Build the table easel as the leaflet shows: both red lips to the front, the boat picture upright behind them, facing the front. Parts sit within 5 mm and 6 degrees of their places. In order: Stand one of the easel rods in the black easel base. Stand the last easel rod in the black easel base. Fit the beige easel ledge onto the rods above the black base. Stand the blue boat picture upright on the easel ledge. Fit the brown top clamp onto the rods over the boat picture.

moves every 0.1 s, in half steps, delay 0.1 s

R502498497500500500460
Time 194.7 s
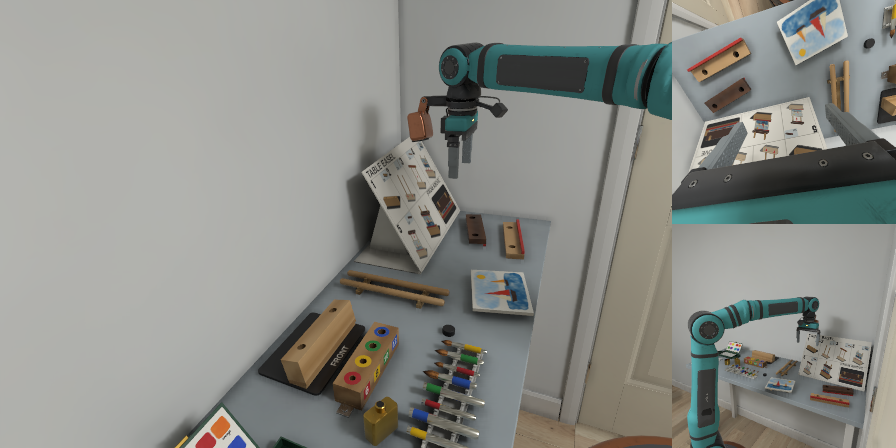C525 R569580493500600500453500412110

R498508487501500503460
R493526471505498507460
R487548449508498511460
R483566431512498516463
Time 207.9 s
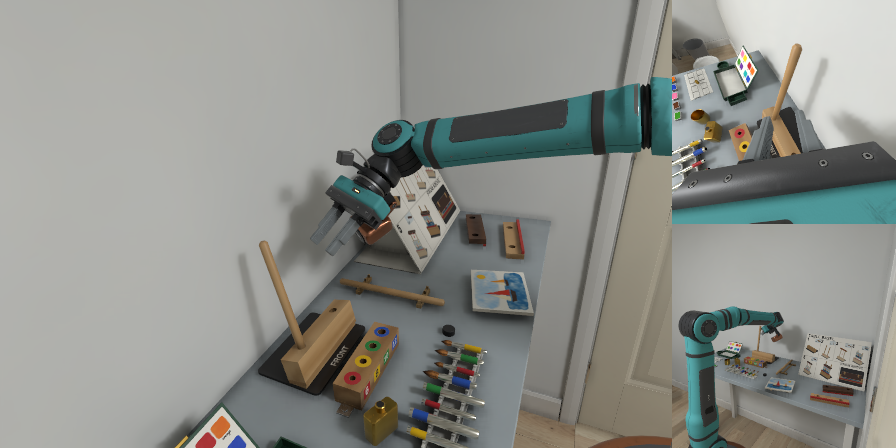C525 R491589421434563459432474569032

R553528520541478504500
R553528520541476504500
R553526520542476503500
R551526519542474503500
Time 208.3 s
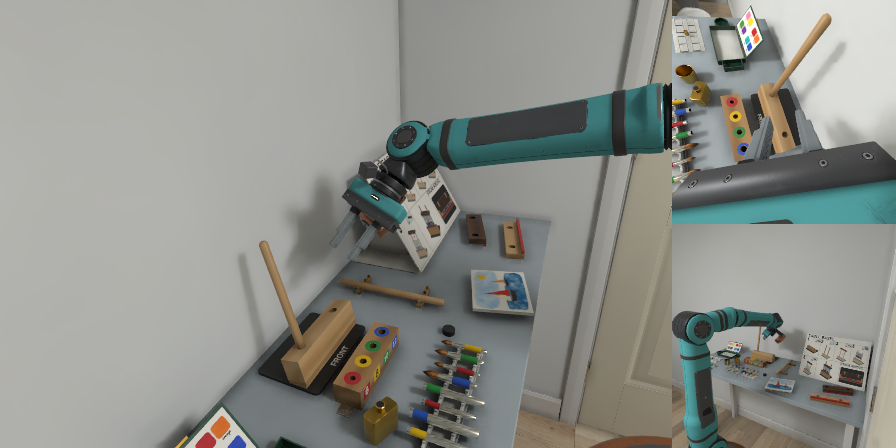C525 R499594424437570467425457550032

R551526519540474502500
R550528521538474501500
R552528522538472501500
R551526519539472499500
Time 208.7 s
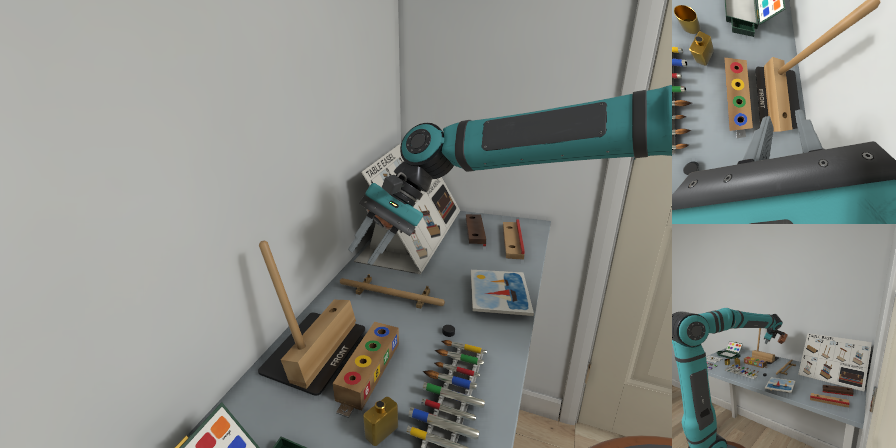C525 R508599428441577475419447526032

R551526519539472499500
R551526519538472498500
R553524520538470498500
R553526520537468495500
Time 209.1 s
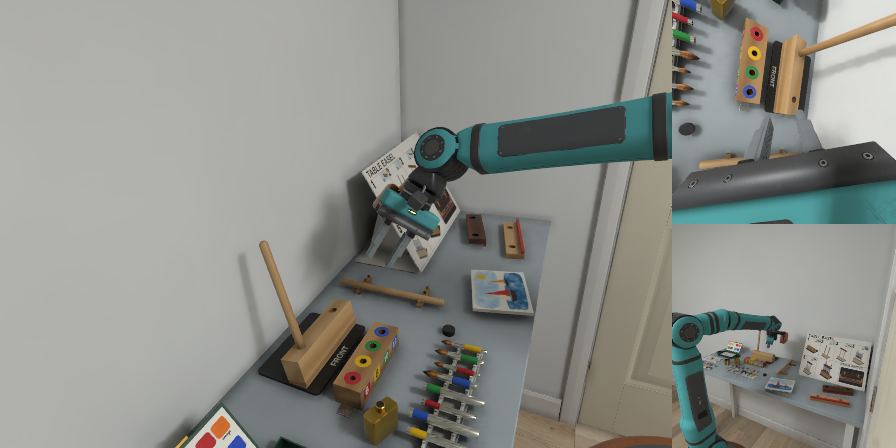C525 R517604431445582483417445499032

R550526521537468495500
R550526521535468494500
R551526519535468494500
R551526519533468493500
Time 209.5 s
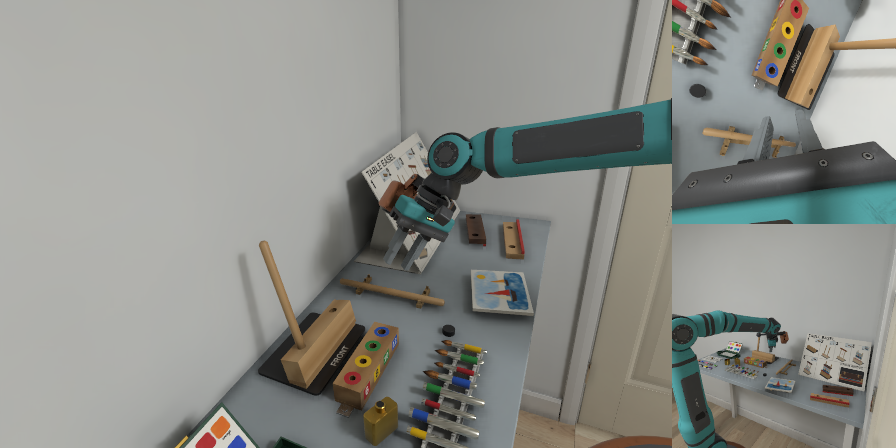C525 R525608435450586491418450472032

R551524519534468492500
R550524521533468491500
R550524521533466491500
R551526519533466491500
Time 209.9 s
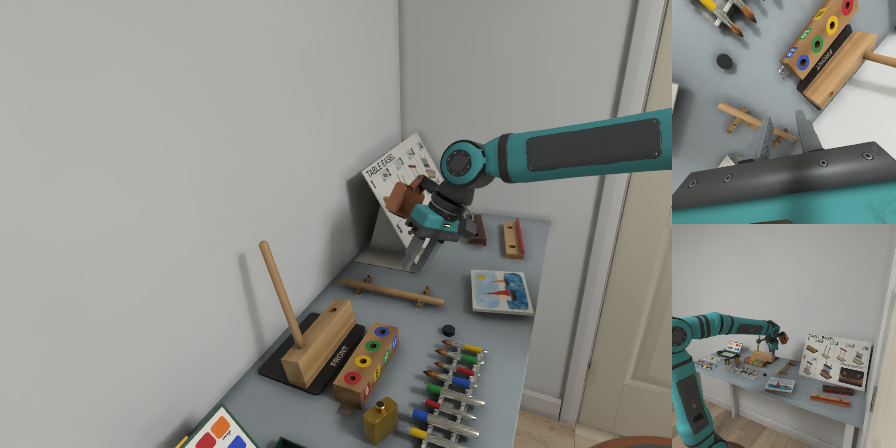C525 R534613438456590500424462447032

R551524519531466490500
R551524519532466488500
R550524521530466487500
R550524521530464487500
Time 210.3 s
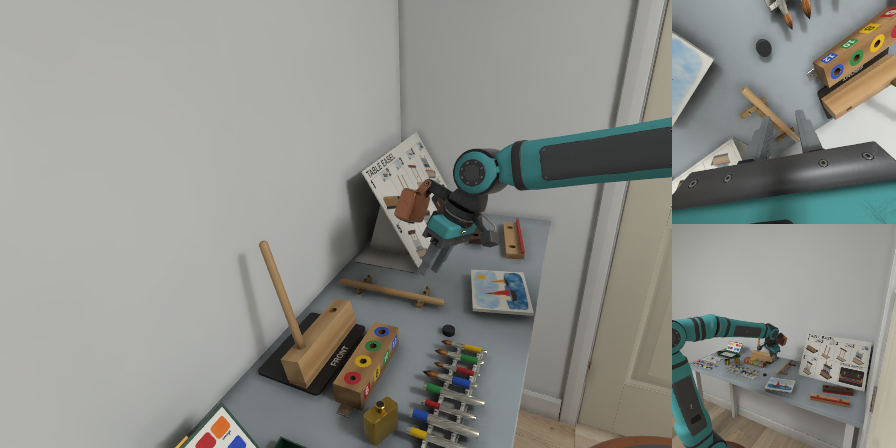C525 R542618442461592508435479427032

R551526519528464486500
R537538520525470488500
R516560520519478490500
R498566517512488495500
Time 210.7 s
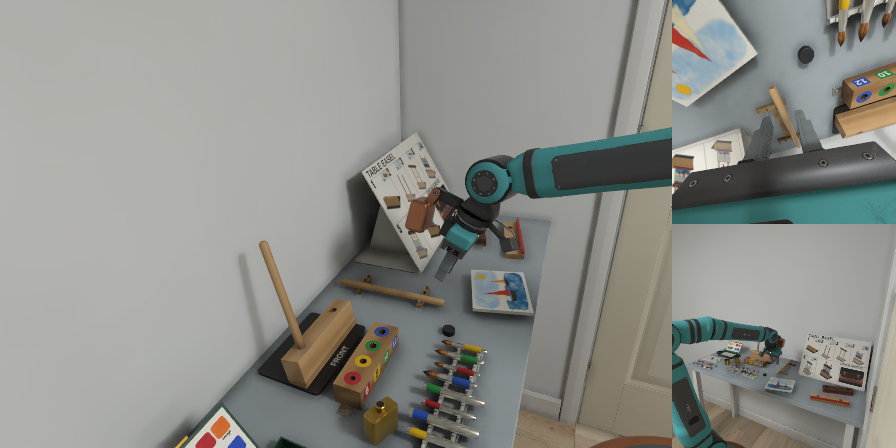C525 R550623445465592516450496413032

R489558512
R492534507503498499500
R496516503
hold
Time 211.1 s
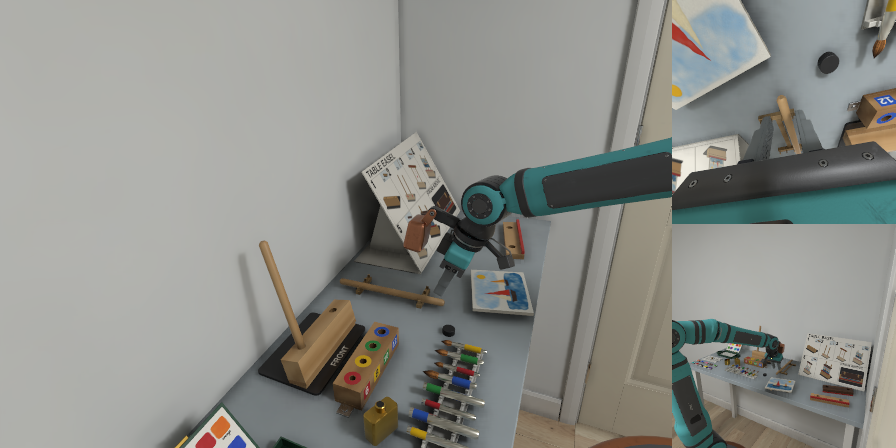C525 R548633448466593518454500411032

hold
R501500498
R495516502
R488534505
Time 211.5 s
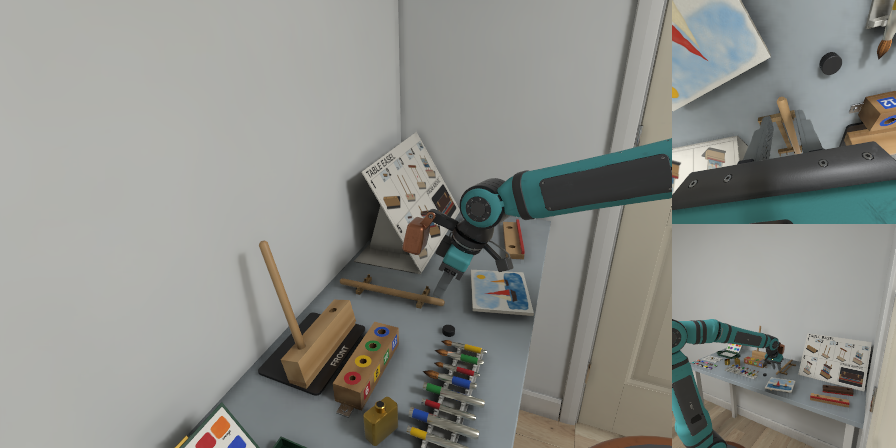C525 R548634448467593518454500411032

R483544506
R484542507498498499500
R488534505
R494524503
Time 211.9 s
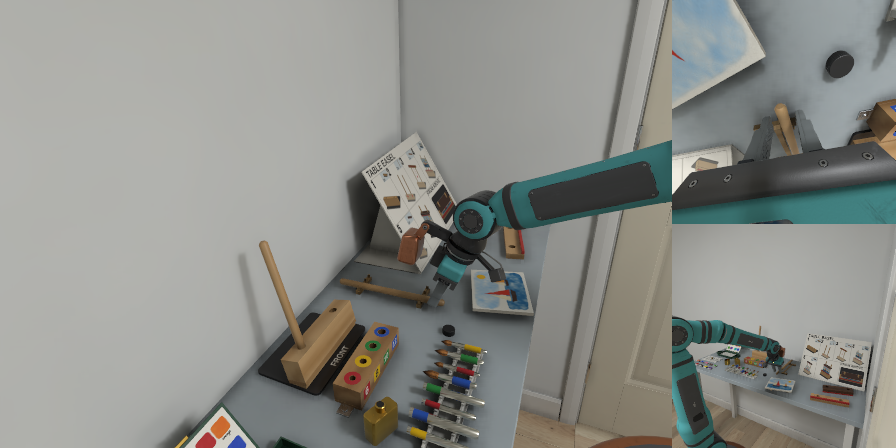C525 R545641449467593517454500411032

R497512501
hold
R500500500
hold
hold
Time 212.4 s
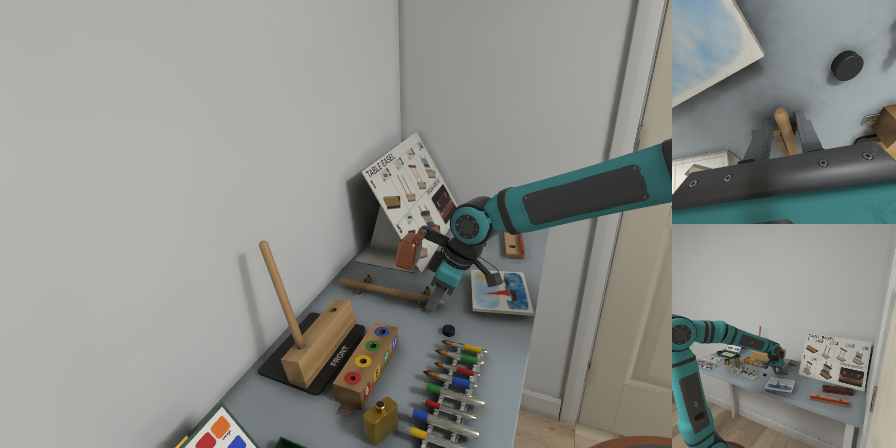C525 R545643449467593517455500411032

R501498498502500501468
hold
hold
hold
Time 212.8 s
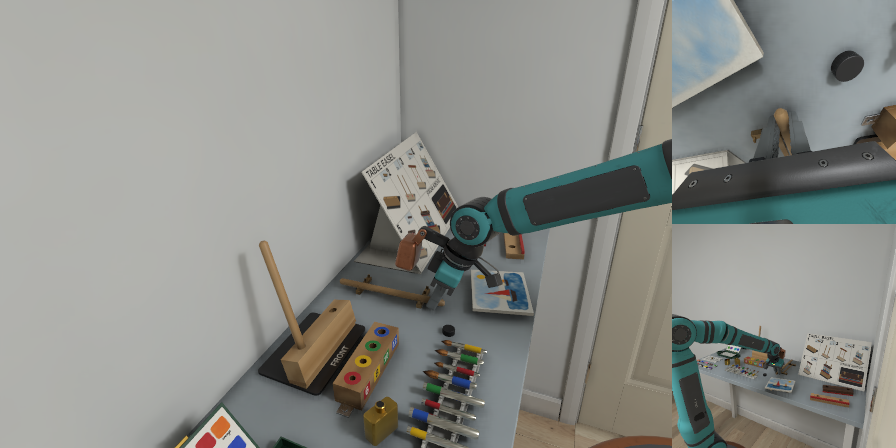C525 R545643449467593517455500411014

R501482498
R501454498
R508422490496504503500
R518400476494510503500
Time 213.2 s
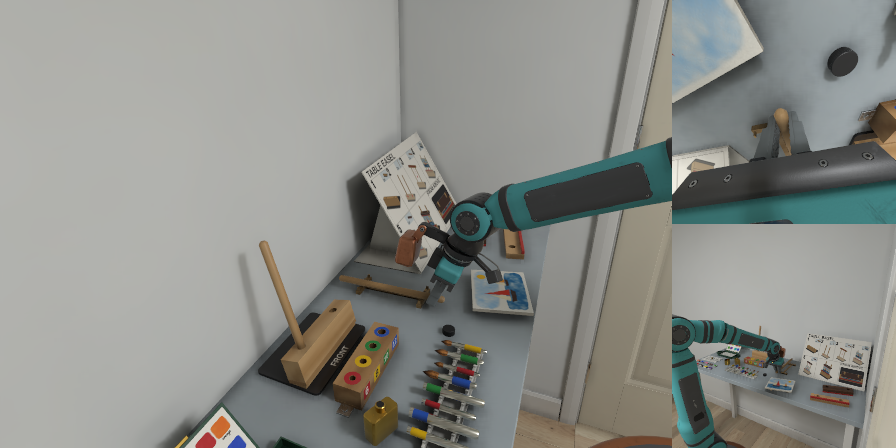C525 R545638449467593517454500411014

R520388461487518507500
R513384448482526508500
R496388450477532512500
R479398456474536513500
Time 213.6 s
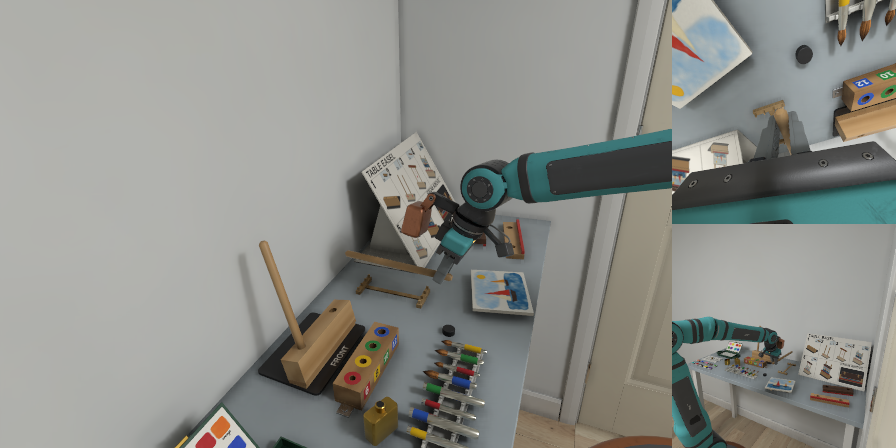C525 R547618442464592513443489419014

R467412465473536512500
R457422474471536511500
R453432481471536511500
R449438485471536511500
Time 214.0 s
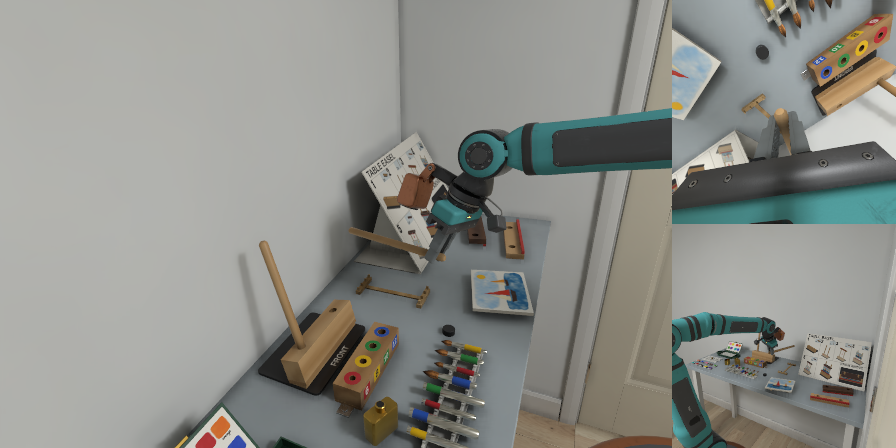C525 R540604437460591506428473436014

R449444488469534510500
R449448490469534510500
R450452491467534509500
R449456493468534508500
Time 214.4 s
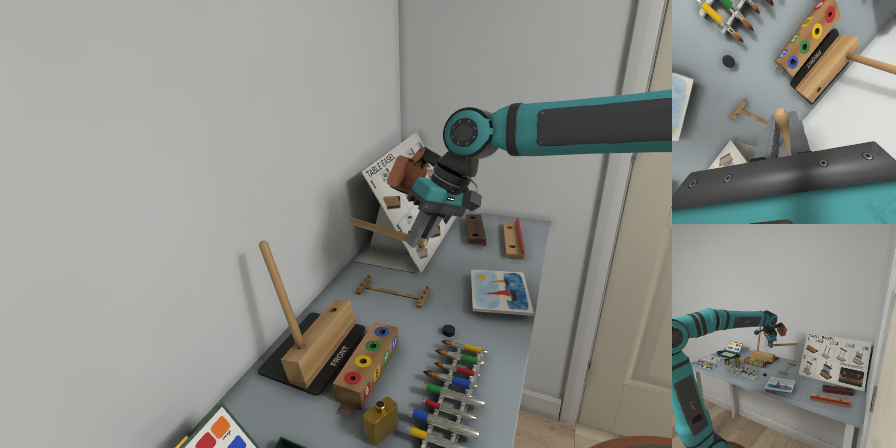C525 R532597435456590499420460456014

R451458493468534508500
R452462496468534508500
R451462498467532507500
R452462496465532506500
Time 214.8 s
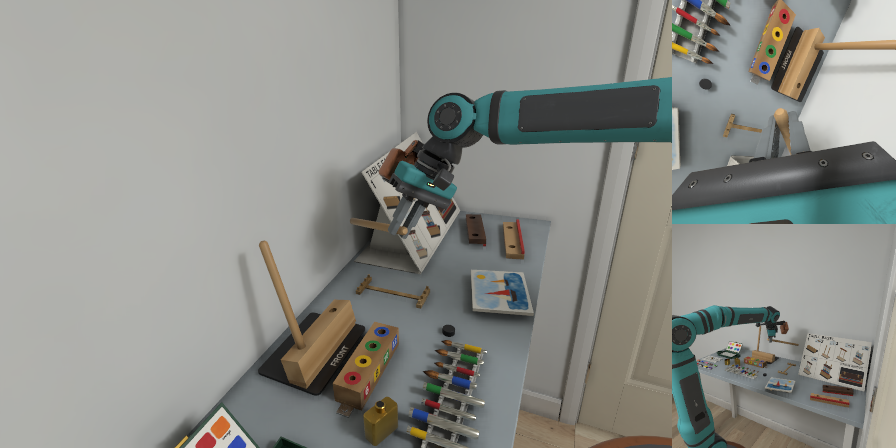C525 R522589435450586491415450485014

R451464498465532506500
R451466498465532506500
R453466499466530504500
R453468499464528503500
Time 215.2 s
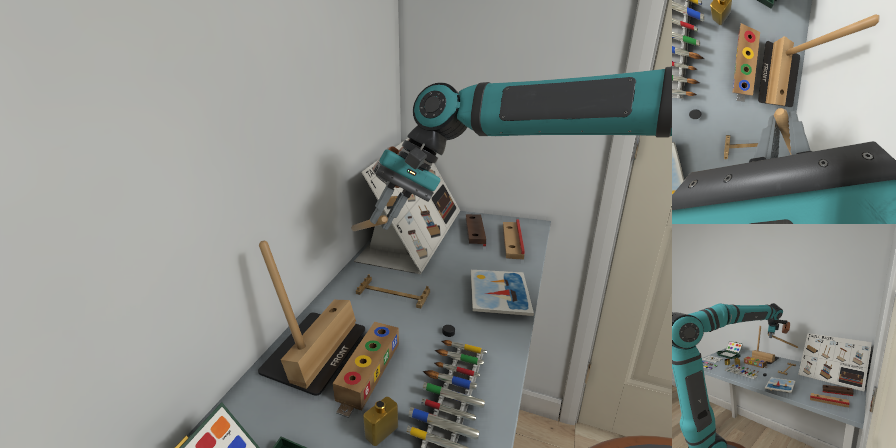C525 R514584435446583484416447509014

R454468497462528502500
R454468497462528502500
R453468499461528501500
R454468500461526501500
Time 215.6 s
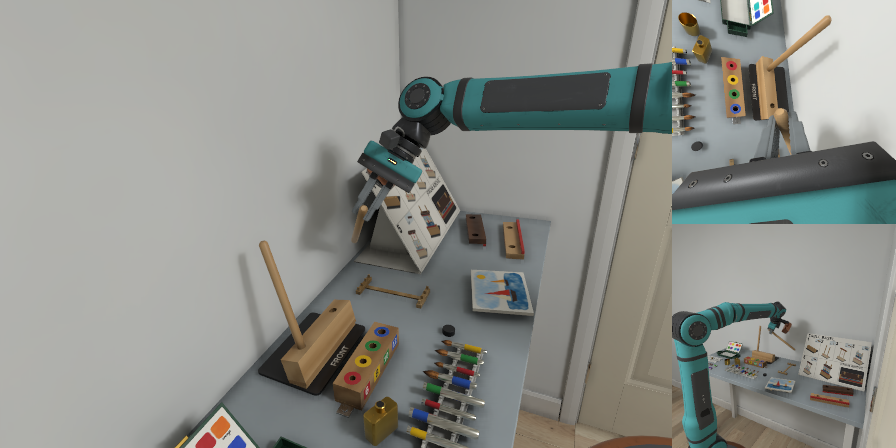C525 R505578435441577475421452538014

R454470500459526500500
R454468500460524498500
R454470500460524498500
R453470499460524498500
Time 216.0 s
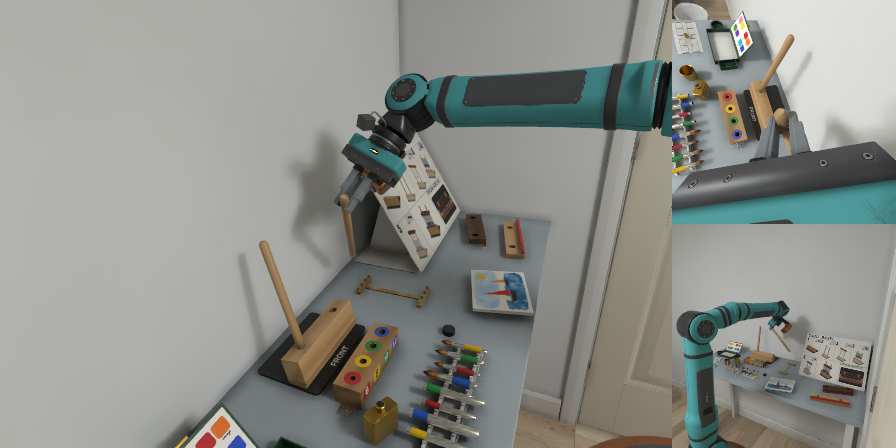C525 R497573435437570466428464560014

R455470498458522497500
R454470500458520497500
R454470500457520495500
R452470501457518495500
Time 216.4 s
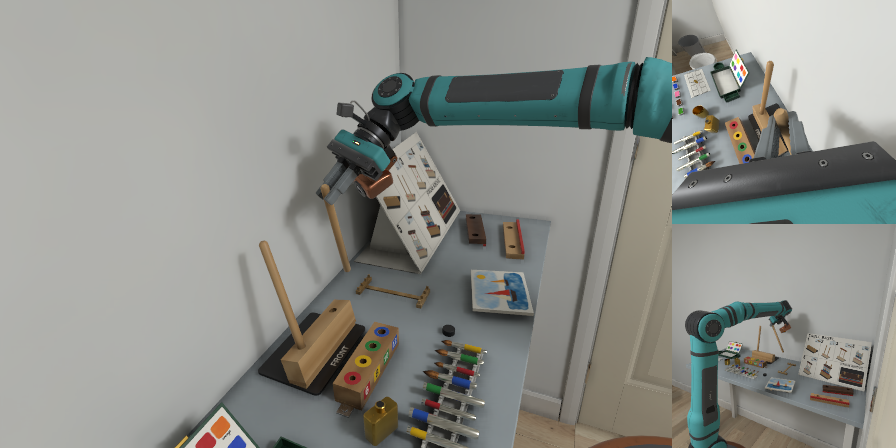C525 R489569435433562458437483575014

R452470501456518494500
R451470502456516494500
R455482503458514493500
R461500501463512493500
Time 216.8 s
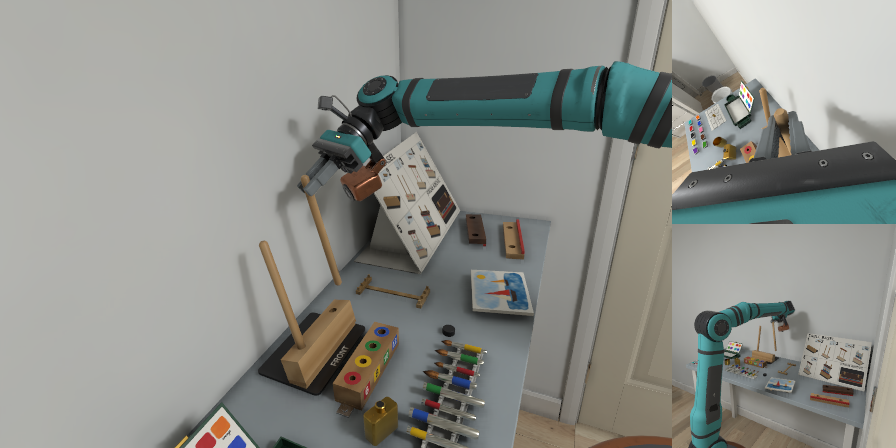C525 R480564436431552450445506583014

R476520498471510495500
R490534497
R502532497
R505518496
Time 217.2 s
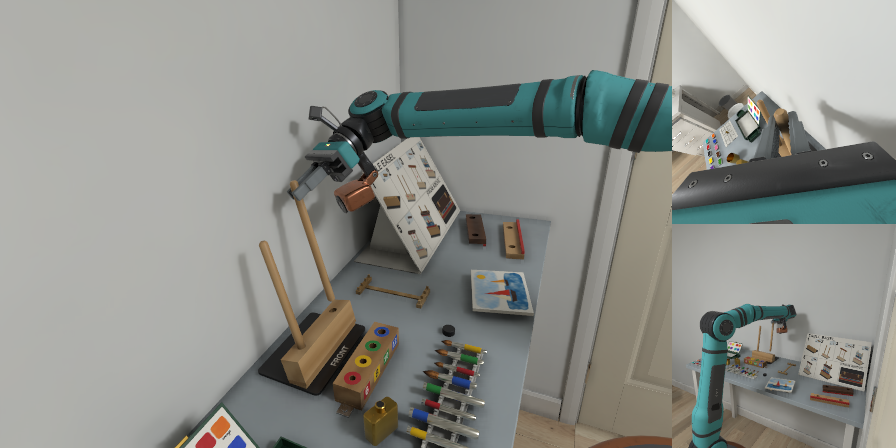C525 R477569436430547446449518584014

hold
hold
hold
R502506497
R503516495499500502500
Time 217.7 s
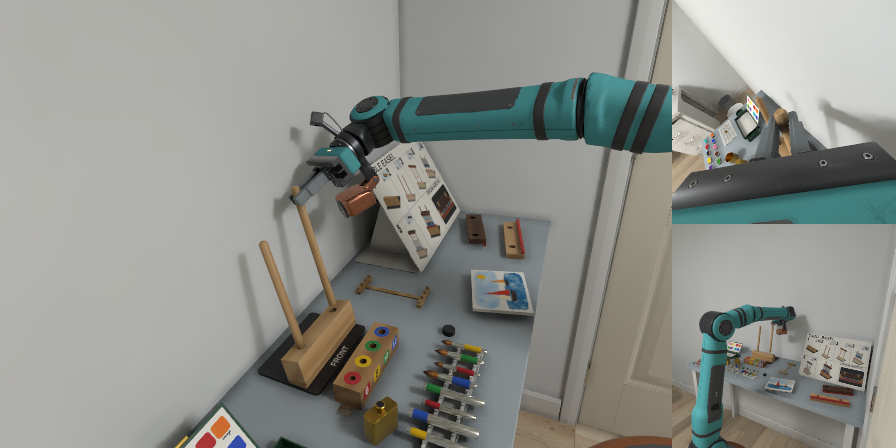C525 R477570436430547447449518584014

R505520496
R506522497
R507526495
R509534496
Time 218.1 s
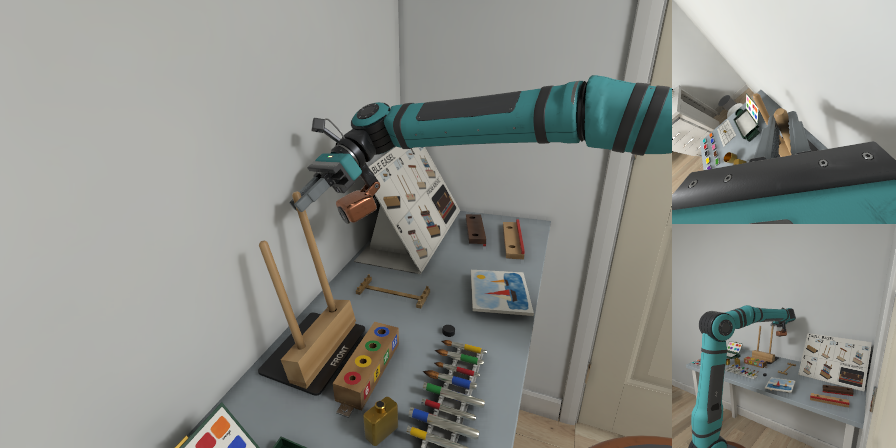C525 R477573435429546446448518584014

R510542494
R510546494
R510538494
R507528495
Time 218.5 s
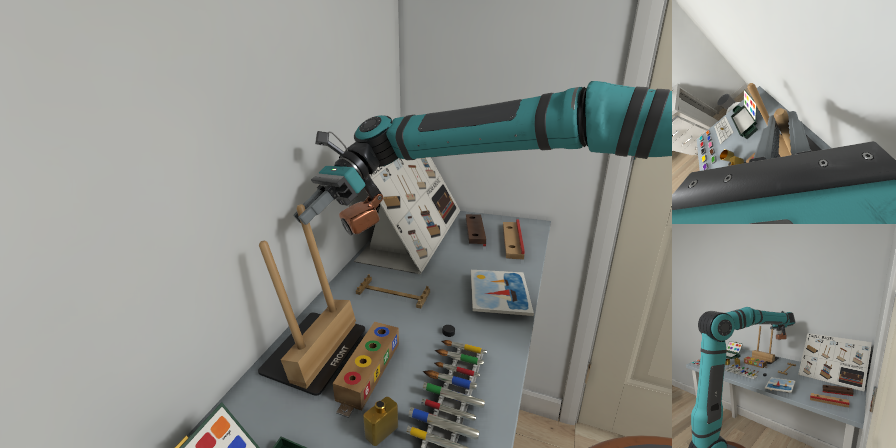C525 R478580434429546446448518584014

hold
hold
hold
R501498498
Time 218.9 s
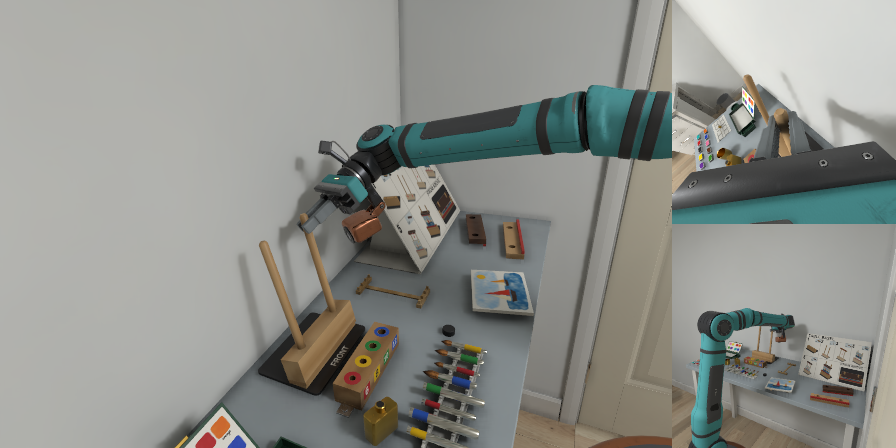C525 R479584434429546446448518584014

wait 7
R501498498500500500540
R501498498500500500540
R501498498500500500538
hold
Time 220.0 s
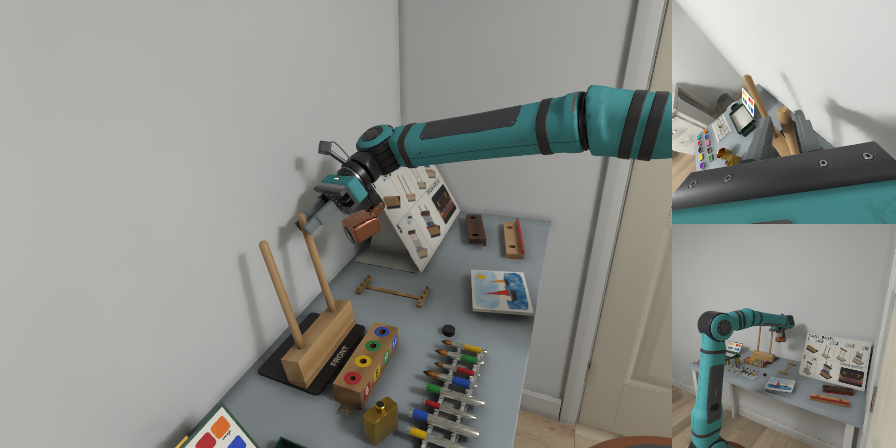C525 R479584434429546446448518584042

R503496499
R516490509
R537478525
R557472541507498504500
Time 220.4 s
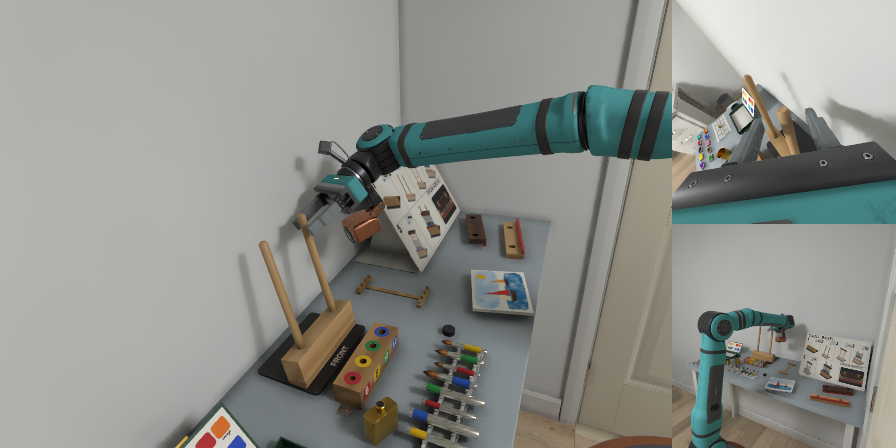C525 R480583435429546446448518584058

R569474549518494508500
R569488545529488514500
R561502538535484515500
R555510533539482517500
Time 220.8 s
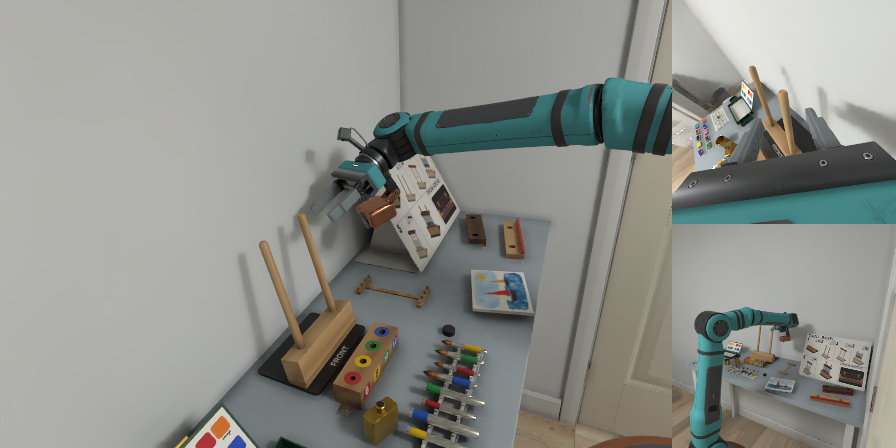C525 R490580442429548448445509583058

R550512530541482516500
R550514530543482517500
R548516529543482517500
R551516528541480516500
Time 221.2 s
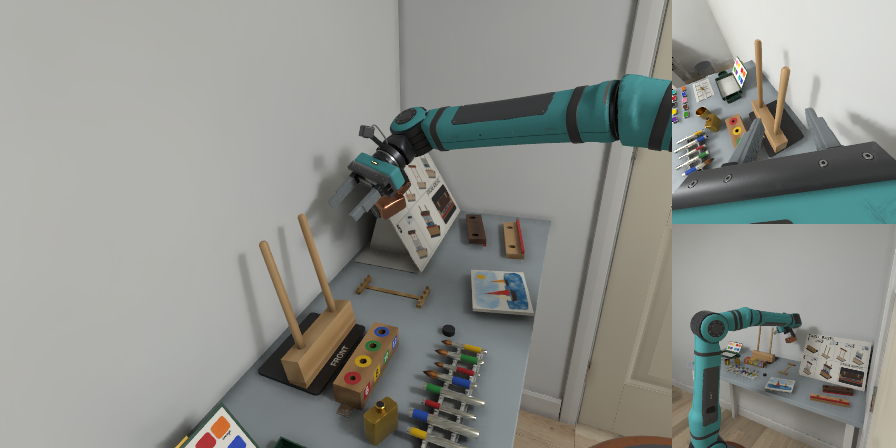C525 R500583448430553453436481575058

R551514528541480516500
R551514528541478513500
R550516530541478513500
R550516530542478512500
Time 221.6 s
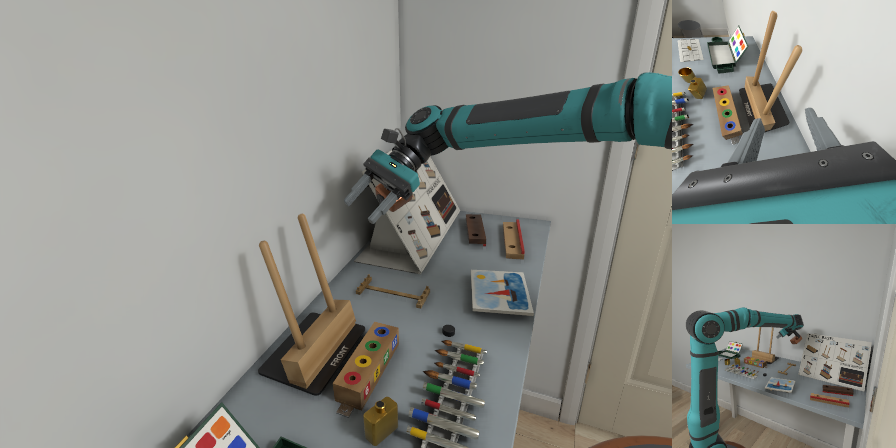C525 R509586453430558458431458559058

R551514528542478512500
R552514529542478512500
R551514528540476511500
R550516530540474511500
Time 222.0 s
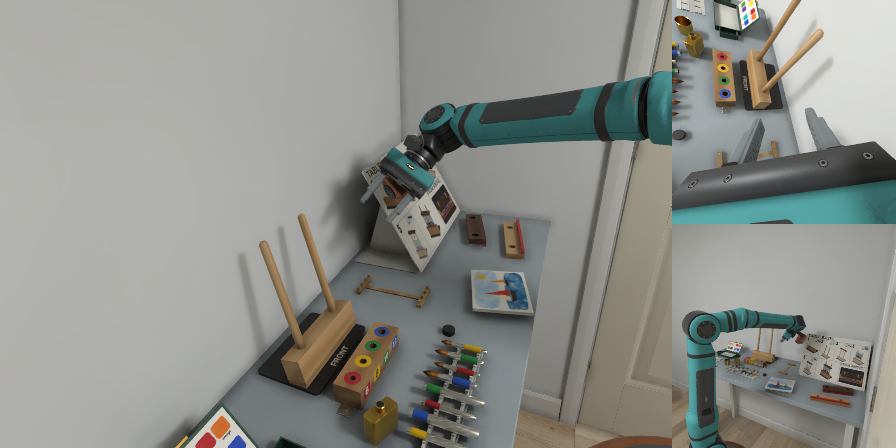C525 R517589458431563464428441536058

R550514530541474509500
R552514529541474509500
R552514529539474508500
R551516528540472506500
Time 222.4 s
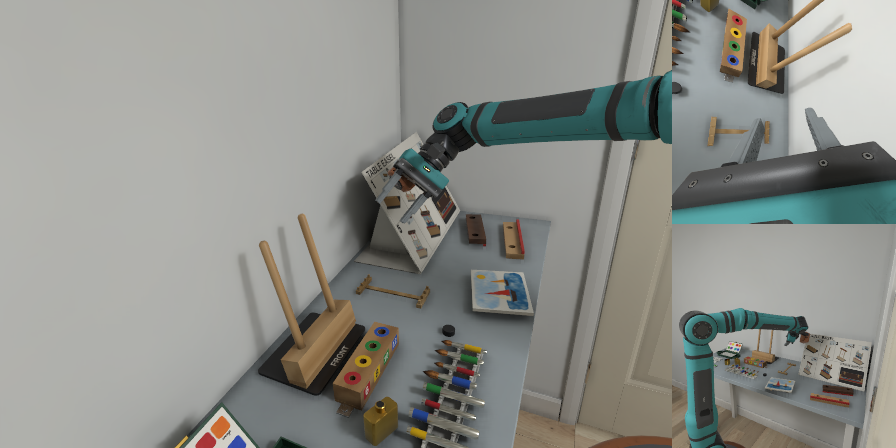C525 R526591464433567469428432509058

R550516530540472506500
R551514528538472505500
R552514529538472505500
R552514529538470505500
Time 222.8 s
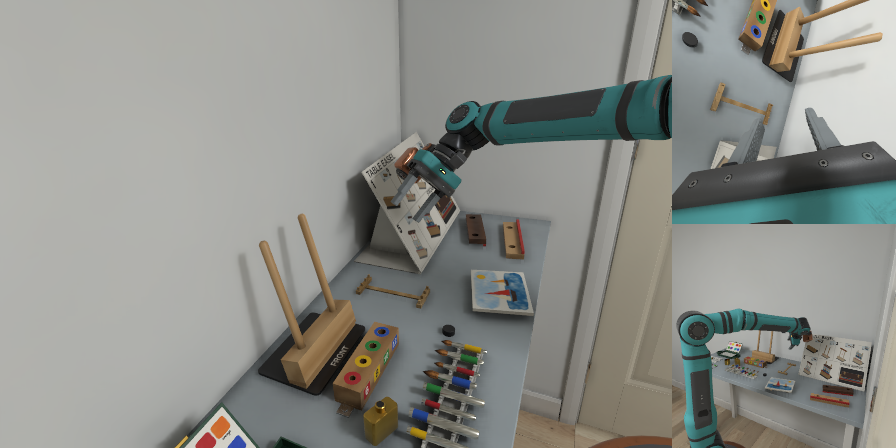C525 R535594469435571474431430481058

R552516529539468503500
R552514529537468502500
R552514529536468501500
R552514529536468501500
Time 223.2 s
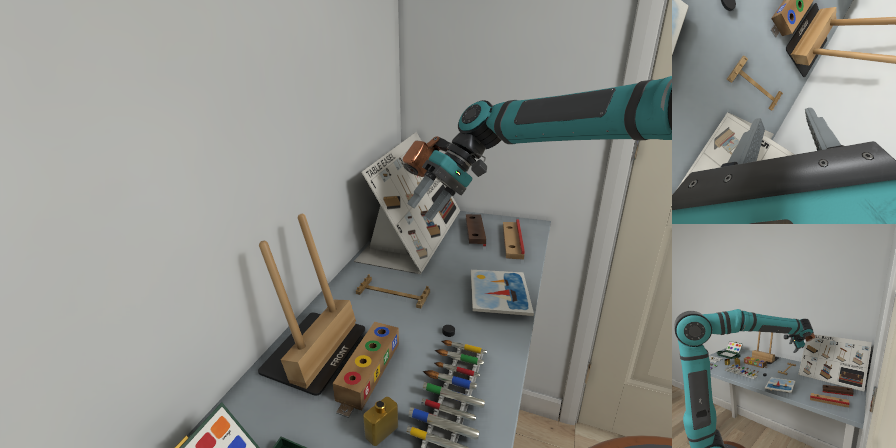C525 R543597474438575478437435456058

R552514529536468501500
R552514529536468501500
R552514529535466499500
R552516529535466499500
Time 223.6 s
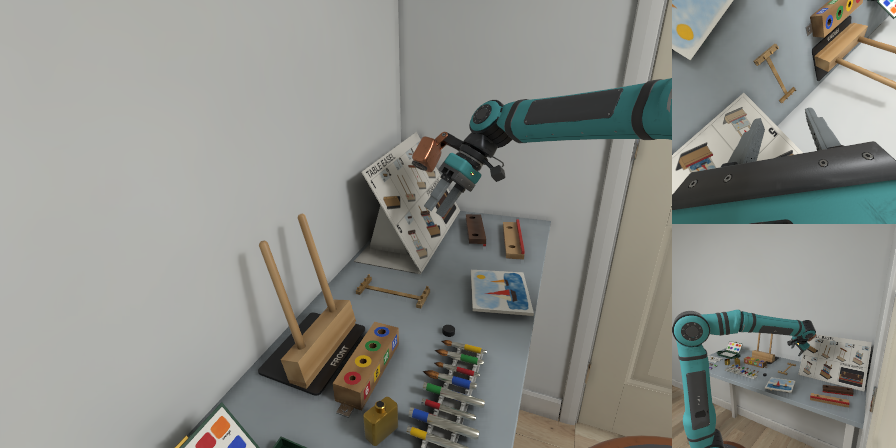C525 R553600480441579483451448430058

R554516530533466498500
R552516529533464498500
R554514530531464497500
R552514529531464497500
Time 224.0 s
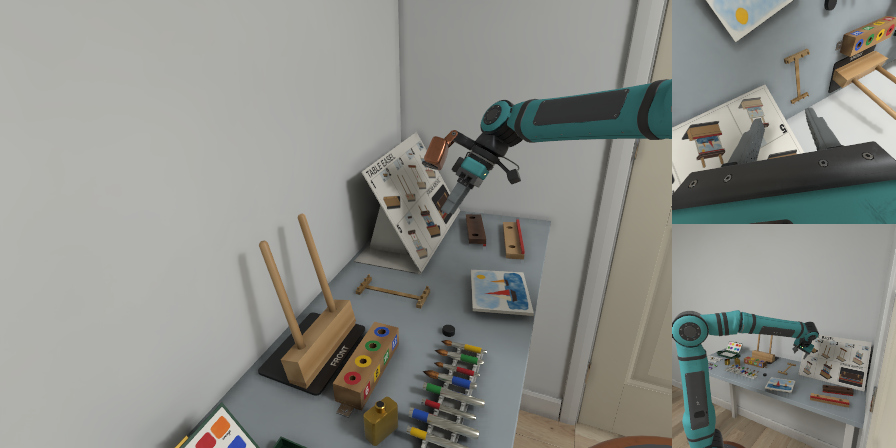C525 R562603485445583488467465412058

R552514529531464497500
R552514529532462495500
R552514529531462494500
R554514530529462493500
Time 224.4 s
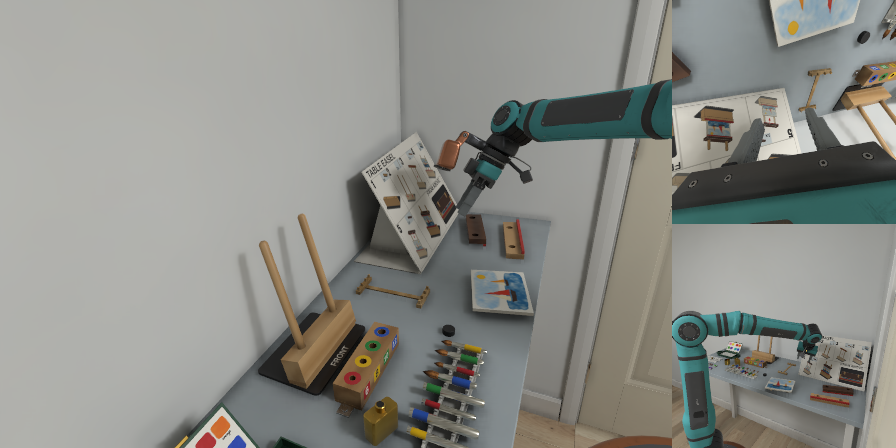C525 R571606490449586492487483402058

R554514530529462493500
R554514530527460492500
R553514527527460492500
R553514527527460492500
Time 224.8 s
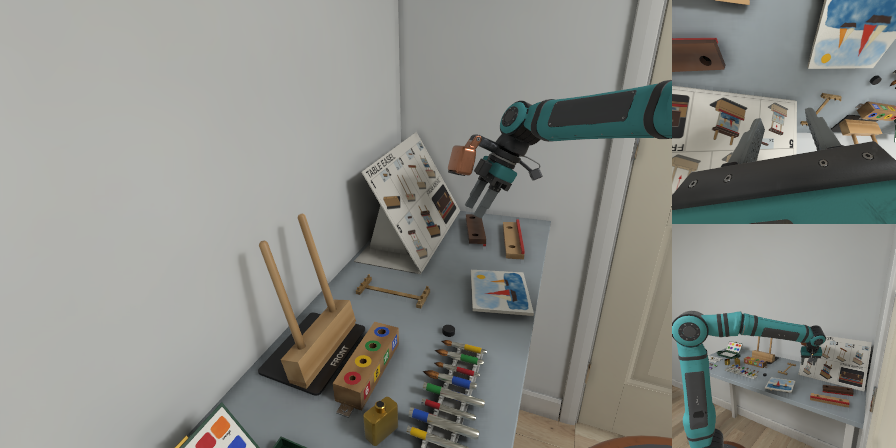C525 R580609496454589495510500401058

R555514528527460492500
R555514528525460491500
R554514530524460490500
R552514529522458489500
